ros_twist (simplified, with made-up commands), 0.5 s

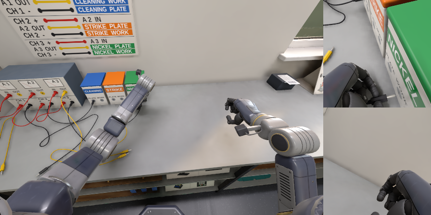R 470 -273 178, 48 15 -87, 88 0 48, 10, tips 17 29 107, 18 65 108, 7 44 74, -10 40 66, -21 39 60. L 681 121 36, 48 -27 -84, 15 -92 38, 1, tips 18 -35 106, 19 -56 108, 7 -45 64, -10 -43 57, -22 -41 52. Base. Head 0 46. Camera 114 -1 581, 70 0 -72, 0 -100 0

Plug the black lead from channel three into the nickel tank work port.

right_twist: {linear: {x: 0.000, y: 0.000, z: 0.000}, angular: {x: 0.00, y: 0.00, z: 0.00}}
right_gripper: {position: 0.010}
right_thumb: {thumb_x: 0.000, thumb_y: 0.000, thumb_z: 0.000}
right_index: {index_x: 0.000, index_y: 0.000, index_z: 0.000}
right_middle: {middle_x: 0.000, middle_y: 0.000, middle_z: 0.000}
right_ring: {ring_x: 0.000, ring_y: 0.000, ring_z: 0.000}
right_little: {little_x: 0.000, little_y: 0.000, little_z: 0.000}
left_twist: {linear: {x: 0.000, y: 0.002, z: -0.001}, angular: {x: 0.00, y: 0.00, z: 0.00}}
left_gripper: {position: 0.000}
left_thumb: {thumb_x: 0.000, thumb_y: 0.000, thumb_z: 0.000}
left_index: {index_x: 0.000, index_y: 0.000, index_z: 0.000}
left_middle: {middle_x: 0.000, middle_y: 0.000, middle_z: 0.000}
left_ring: {ring_x: 0.000, ring_y: 0.000, ring_z: 0.000}
left_little: {little_x: 0.002, little_y: 0.000, little_z: 0.002}
cmd_vel: {linear: {x: 0.000, y: 0.000}, angular: {z: 0.000}}
head: {pan: 0.00, tilt: 0.00}
